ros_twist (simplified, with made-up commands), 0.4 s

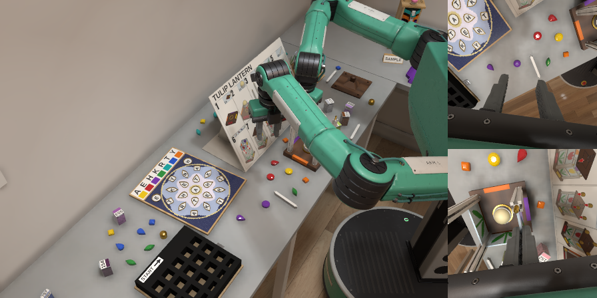R 481 -155 161, 0 0 -100, 79 -61 0, 2. L 607 33 262, 0 1 -100, -97 -24 0, 40. Base. Camera 719 954 1176, 1 -68 -73, -100 -1 -1

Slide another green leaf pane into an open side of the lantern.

right_twist: {linear: {x: -0.001, y: 0.000, z: -0.147}, angular: {x: 0.02, y: 0.01, z: 0.00}}
right_gripper: {position: 0.000}
left_twist: {linear: {x: 0.000, y: 0.000, z: 0.000}, angular: {x: 0.00, y: 0.00, z: 0.00}}
left_gripper: {position: 0.040}
cmd_vel: {linear: {x: 0.000, y: 0.000}, angular: {z: 0.000}}
